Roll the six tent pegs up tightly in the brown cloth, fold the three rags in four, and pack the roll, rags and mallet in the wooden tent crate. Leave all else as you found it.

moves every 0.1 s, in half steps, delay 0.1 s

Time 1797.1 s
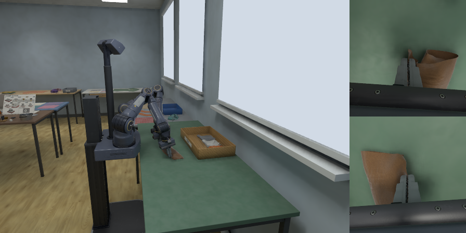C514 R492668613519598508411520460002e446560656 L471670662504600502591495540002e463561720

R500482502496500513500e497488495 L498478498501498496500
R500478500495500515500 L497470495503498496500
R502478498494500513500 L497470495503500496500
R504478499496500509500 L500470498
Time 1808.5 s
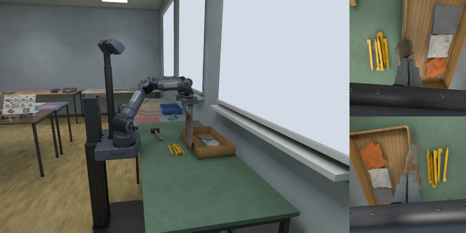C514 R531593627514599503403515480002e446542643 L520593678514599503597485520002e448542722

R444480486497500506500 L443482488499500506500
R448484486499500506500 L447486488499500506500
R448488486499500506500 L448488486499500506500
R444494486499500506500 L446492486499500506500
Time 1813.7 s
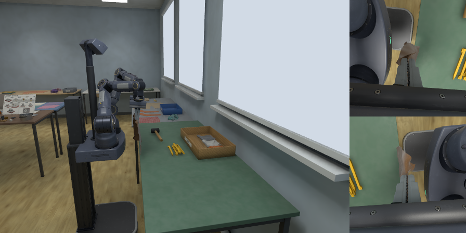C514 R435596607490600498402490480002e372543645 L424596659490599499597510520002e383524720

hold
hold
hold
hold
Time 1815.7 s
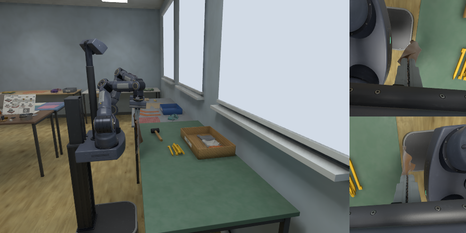C514 R435596607490600498402490480002e372543645 L424596659490599499597510520002e383524720

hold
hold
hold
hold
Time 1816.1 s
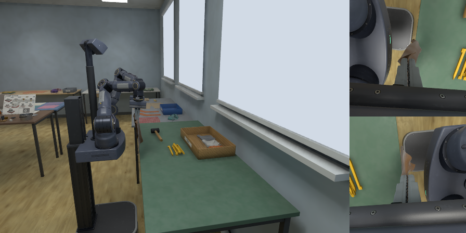C514 R435596607490600498402490480002e372543645 L424596659490599499597510520002e383524720

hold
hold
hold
R498514498 L498514498
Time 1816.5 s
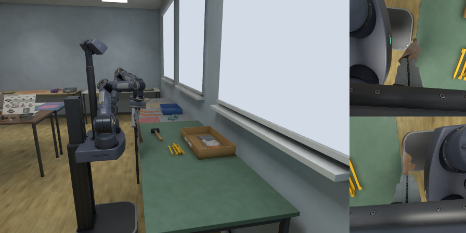C514 R435596607490600498402490480002e372543645 L424596659490599499597510520002e383524720

R498530498 L498530498
R498536498 L498536498
R498536500 L496536497
R498534500 L498534498
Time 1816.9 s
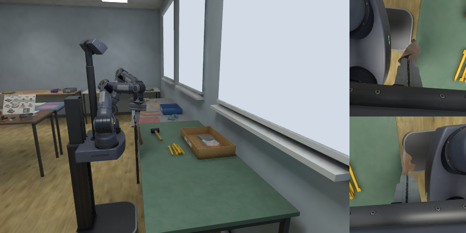C514 R435601607490599498402490480002e373544646 L425601659490599499597510520002e385525721

R498534500 L498534498498500500500
R498534498 L498536498
R500534498 L498534498
R506532499 L506530499498500500500
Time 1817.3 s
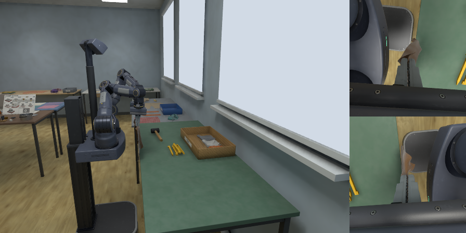C514 R435609607490599498402490480002e374546648 L425609659490599498597510520002e389527721

R514528501 L516526501
R520526504 L522526504496500497500
R526524505 L524524504494500497500
R524524504 L524524504
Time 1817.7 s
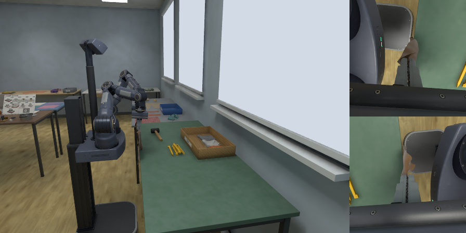C514 R438615607490599498402490480002e378547649 L428615659490599496597510520002e394529723

R524524502 L524524502496500499500
R524524502 L524524502496500499500
R526524503 L526524505496498499500
R524524504 L524522504496498499500e524522513
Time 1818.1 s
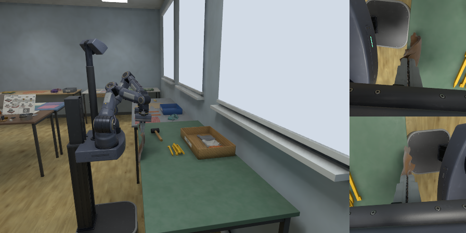C514 R444620609490599498403490480002e384549651 L433621660491599493597510520002e398533725

R524522504 L524522504496500497500
R524522504 L524524502496500497500
R524524502 L524524502496500499500
R524524502e531516508 L524524502496500499500
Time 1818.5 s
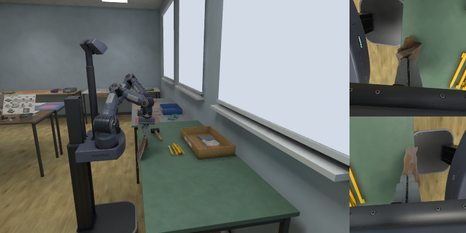C514 R449626610490599498403490480002e391551652 L439626661492599490597510520002e403537727

R524524502e531518508 L524524504
R524524504e530514503 L524524504496500497500
R524524504e526512503 L524522502
R522524504e528514503 L524522502496500499500
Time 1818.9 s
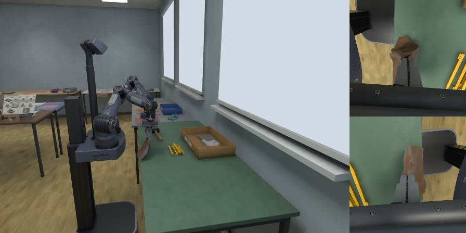C514 R455631611490599498403490480002e397554653 L444631663493599487597510520002e408541728

R524524502e528516503 L524524502496498499500
R524524502e530516501 L524526504496498499500
R522524502e528516501 L522526504496500499500
R522524504e526516501 L522524504496500497500
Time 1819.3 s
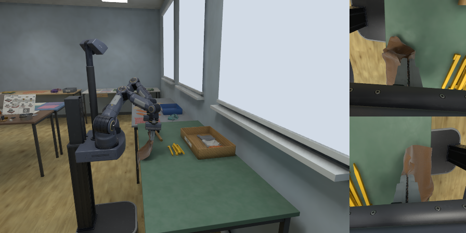C514 R460637612490599498402490480002e403557654 L450637664493598484597510520002e412546730

R522526504e526516501 L522524502496500497500
R524526504e528516501 L522524502
R524526502e528518501 L524526504496500499500
R524524502e527518499 L524526504
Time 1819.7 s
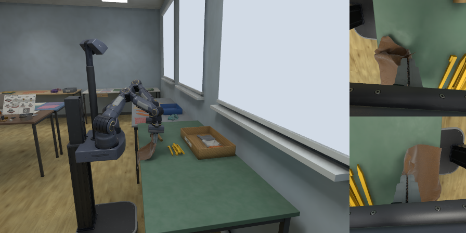C514 R466642613490599498402490480002e408560654 L455642665494598482597510520002e415551731

R522524504e525518498 L522524504496498499500
R522524504e524518500 L522524502496500499500
R522526502e527520499 L524524504496500497500
R524526502e527520499 L524526502494500497500
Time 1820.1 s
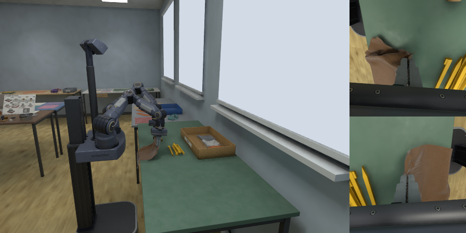C514 R471648614490599498403490480002e413564654 L460648666494598479597510520002e419556732

R522526502e527520497 L522526502494498499500
R522526504e525520496 L522526504494498499500
R522526504e523520496 L522526504494500499500
R522526504e523520496 L522524504494500499500
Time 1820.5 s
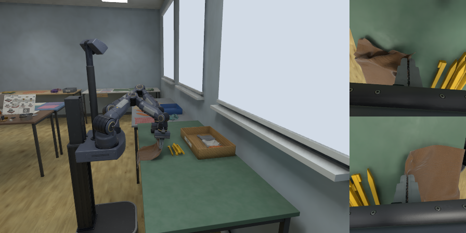C514 R476654615490599498402490480002e418568654 L465654667495597475597510520002e421562734

R522524502e523520496 L522524502494500497500
R522526502e525524496 L522526502494498497500
R522526504 L520526504494498499500
R520528504 L520528504494500499500
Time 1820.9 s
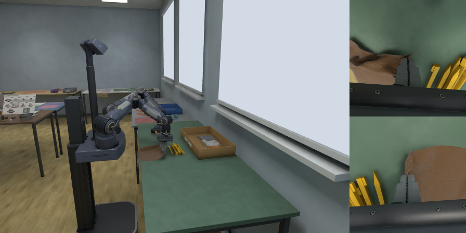C514 R481660616490599498402490480002e423572653 L470660668497595470597510520002e423569735

R518528501 L520528504494500499500
R518528501 L518528501494500499500
R518526503 L516526501494498497500
R510516502 L510516500
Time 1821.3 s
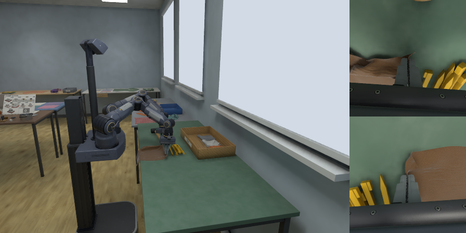C514 R486666617490599498402490480002e427577652 L475666669497594466597510520002e425575736

L502504500500500500500
hold
R498498498
hold
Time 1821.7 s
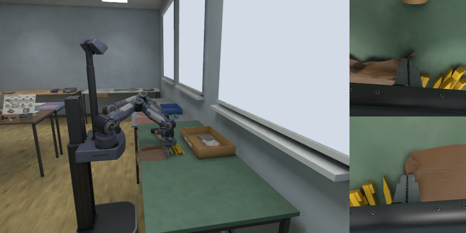C514 R487668618490599498402490480002e429578652 L476668669498594465597510520002e426577737

R498498498500498500510
hold
R498496498500500500518
hold
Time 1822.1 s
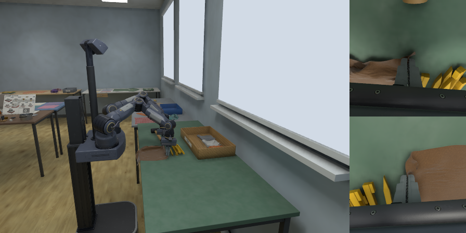C514 R487668618490599498403490479003e429578652 L476668669498594465597510520002e426577737

R500496498
hold
R498494500
R498486500
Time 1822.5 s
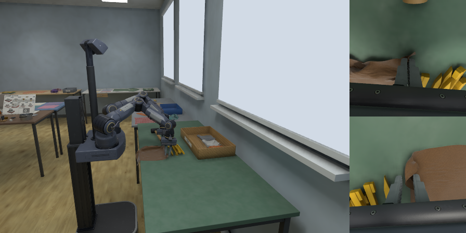C514 R487667618490599498403490480020e429578652 L476668669498594465597510520002e426577737

R500476498
R502470498
R500472498
R500470498
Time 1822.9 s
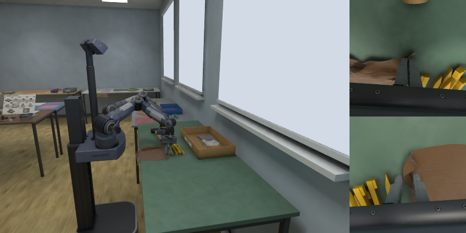C514 R487663618490599498403490480020e428575651 L476668669498594465597510520002e426577737

R500474498
R500484500
hold
hold
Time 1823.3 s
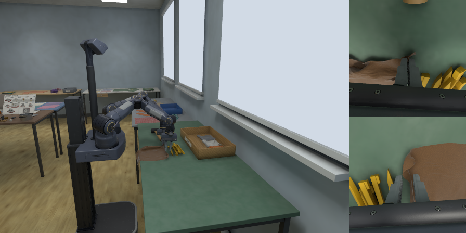C514 R488659618490599498403490480020e427573651 L476668669498594465597510520002e426577737

R500498500502500498504
R505488515503500496500
R513478531501498492507e486500508
R517474540502498490500e482502511
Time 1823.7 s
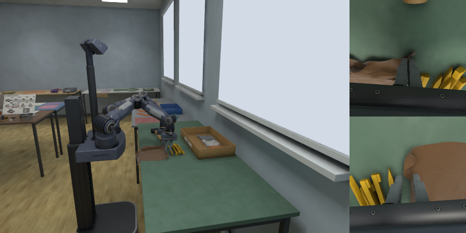C514 R488658619491600499402491480020e427572651 L476668669498594465597510520002e426577737

R517474540502498490505
R515476539503498492500
R517478540503498492500
R521486538
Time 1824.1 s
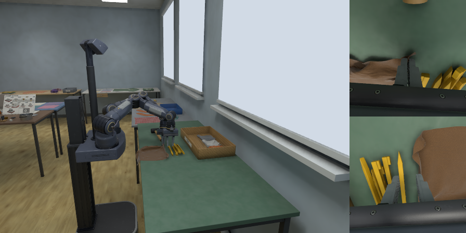C514 R492652628498600500402498478030e423571653 L476668669498594465597510520002e426577737

R527494540500498498500
R528500538500496500500
R528500538
R528500538500498498500
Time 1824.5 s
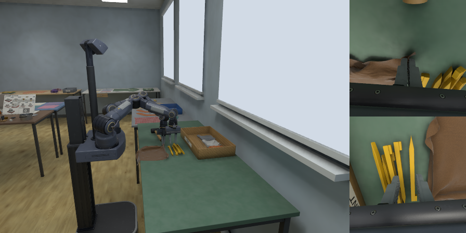C514 R498651637500600500403500476030e424573653 L476668669498594465597510520002e426577737

R526498535500498498500
R514498521502498500500
hold
hold
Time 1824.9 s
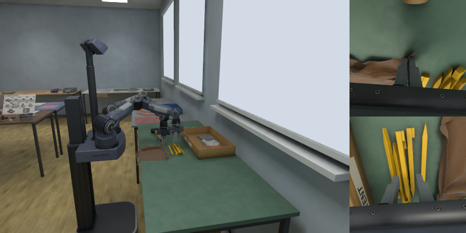C514 R503651644500600500403500475030e427575652 L476668669498594465597510520002e426577737

hold
R502514500500498498497
R504530501500496498495
R506536501
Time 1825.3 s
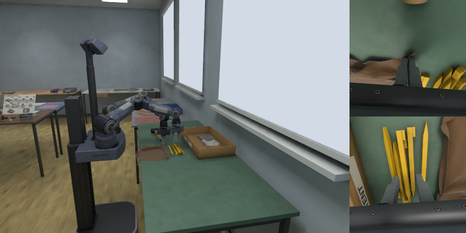C514 R503652644500600501403500474030e427575652 L476668669498594465597510520002e426577737

R506534501500498500494
R504534503500496500500
R504532503
R502520500
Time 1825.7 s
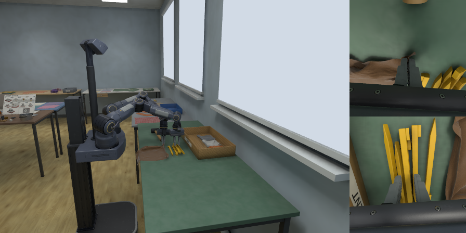C514 R505660645500600500404500472022e429580652 L476668669498594465597510520002e426577737

R500506498
hold
hold
R498500498
R498506498500498500500
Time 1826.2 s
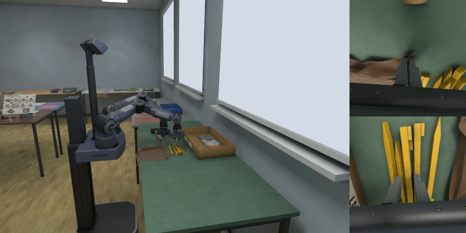C514 R505663645500600500404500471022e430581652 L476668669498594465597510520002e426577737

R498510498
R498510498
R496510497498500500497
R496510497
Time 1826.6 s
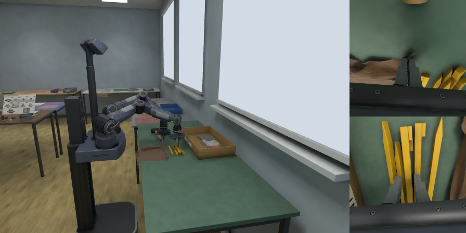C514 R505664645500600500404500470022e430582652 L476668669498594465597510520002e426577737

R498508500
hold
hold
hold
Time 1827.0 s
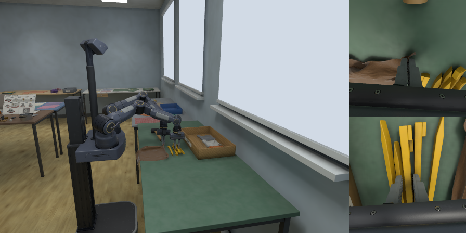C514 R505666645500600499404500470019e430584652 L476668669498594465597510520002e426577737

hold
hold
R498498498500500500492
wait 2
R498498498502500498495
hold
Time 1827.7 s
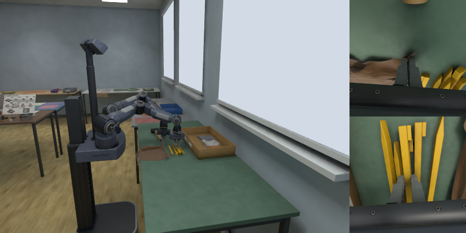C514 R505666645500600499404500470012e430584652 L476668669498594465597510520002e426577737

R498498498500500500500
hold
hold
R496484497
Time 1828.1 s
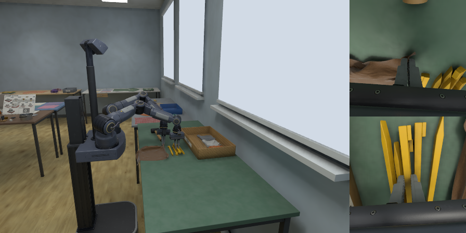C514 R505666645500600499404500470011e430584652 L476668669498594465597510520002e426577737

R493472495502502500500
R481476490502504500500 L498498498
R470490484500504500500e482496511
R466496486500504500500
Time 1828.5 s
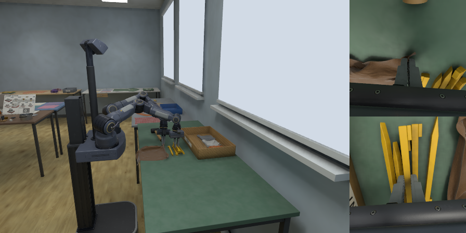C514 R504663644500600500404500472011e429581652 L476668669498594465597510520002e426577737

R466498486500504500500
R466496484500504502500
R464498483500504502500
R466500484500506500500
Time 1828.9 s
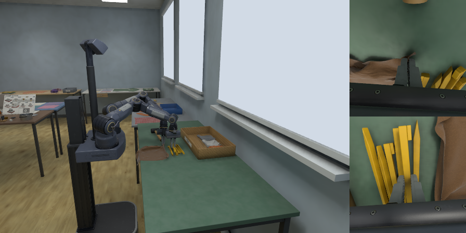C514 R497662642500600500403500475011e423579655 L476668669498594465597510520002e426577737

R468502486
R470510486500504500500
R476518489500504500500
R485514493
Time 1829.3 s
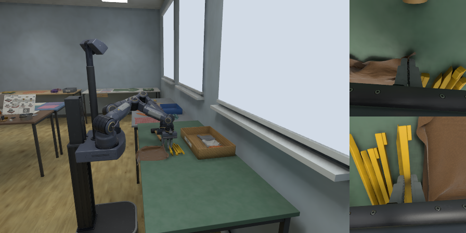C514 R490663639500600500402500478011e418577657 L476668669498594465597510520002e426577737

hold
R498498498
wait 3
R498500498
R498504498500502500500
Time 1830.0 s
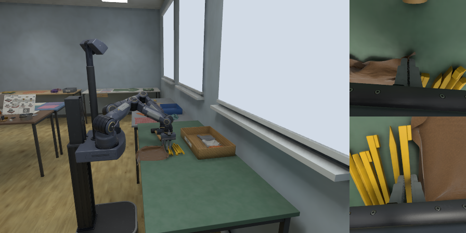C514 R488665638500600500402500479011e418578657 L476668669498594465597510520002e426578737

R496508497
R496510497
R496510497
R498508498
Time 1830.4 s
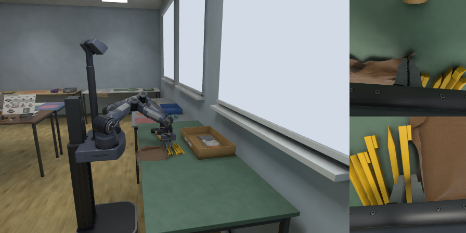C514 R488667638500600500402500480011e418579657 L476668669498594465597510520002e426578737

R498508498
R498508498
R498506498
hold
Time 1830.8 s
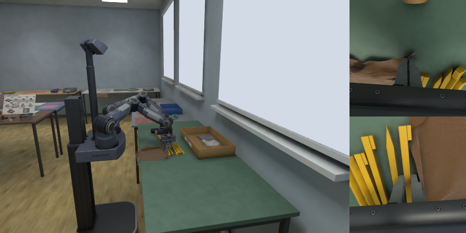C514 R488669638500600500402500480011e418580658 L476668669498594465597510520002e426578737

R498498498
hold
hold
hold
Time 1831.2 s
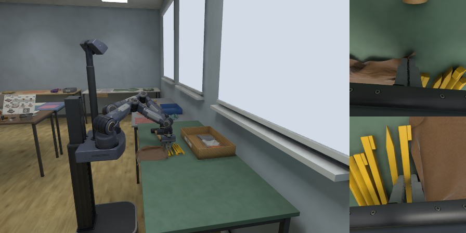C514 R488669638500600500402500480011e418580658 L476668669498594465597510520002e426578737

hold
hold
R498500498500500500510
R498500498500500500505
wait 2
R498498500
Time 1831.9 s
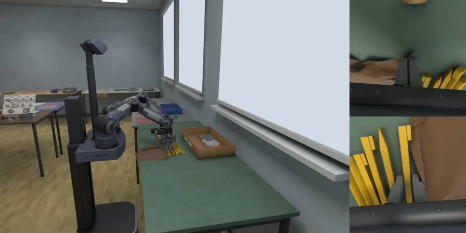C514 R488669638500600500402500480016e418580658 L476668669498594465597510520002e426578737

hold
hold
R498492498
R498486498
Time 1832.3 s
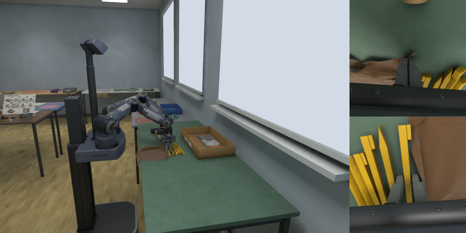C514 R488669638500600500402500480016e418580658 L476668669498594465597510520002e426578737

R498482498
R498482498
R498486498
hold
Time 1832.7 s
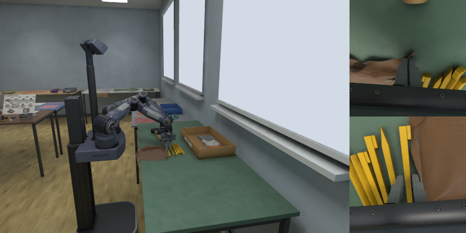C514 R488666638500600500402500480016e418578657 L476668669498594465597510520002e426578737

hold
hold
R511500504499498504500
R524500513498496510500
R530500514497496514500
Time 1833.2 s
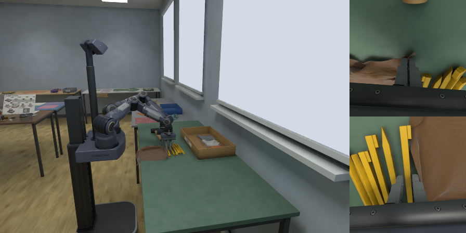C514 R489665639499600500402499479016e419578657 L476668669498594465597510520002e426578737

R530498516497496514500
R530498516498496512500
R528498515498498512500
R515500507499498508500
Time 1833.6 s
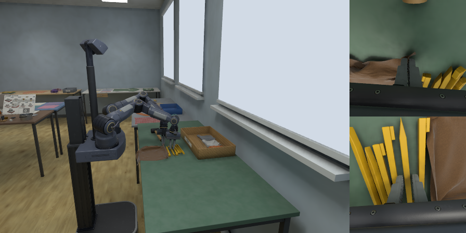C514 R496665643489599497403489476016e428581653 L476668669498594465597510520002e426577737

hold
hold
hold
hold
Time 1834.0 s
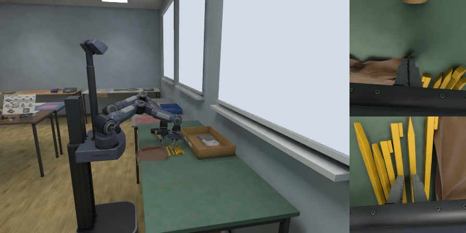C514 R498665644485599496404485476016e432583651 L476668669498594465597510520002e426577737

R498500498
R498504498
R498506498
R498504498
R498504500
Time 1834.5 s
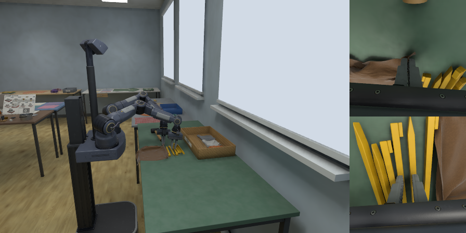C514 R498666644485599496404485476016e432583651 L476668669498594465597510520002e426577737

R498504500
R498504498502502498500
R498504498
R498498498500500500500
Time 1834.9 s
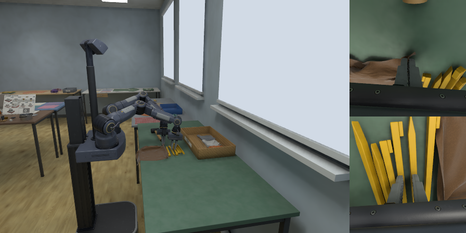C514 R498667644486599497404486476016e432584651 L476668669498594465597510520002e426577737

hold
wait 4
R498500498
hold
R495502495
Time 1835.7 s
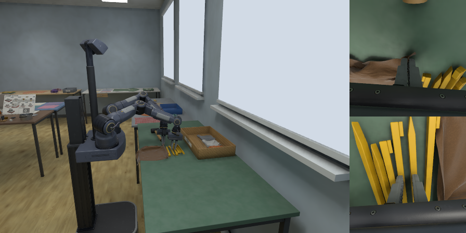C514 R498667644486599497404486476016e432584651 L476668669498594465597510520002e426577737

R491502492
R489502492
R489502492
R489502492
